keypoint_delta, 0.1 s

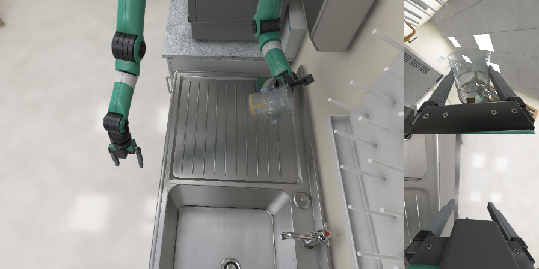R -302 1007 413, -5 98 -17, -100 -4 6, 80. L 159 603 403, -40 -55 -73, -34 -66 68, 73. Base. Camera 2000, -2 88 47, 100 2 0

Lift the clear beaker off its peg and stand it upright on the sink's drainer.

R500500500 L466545520462534500478506507 B500500500
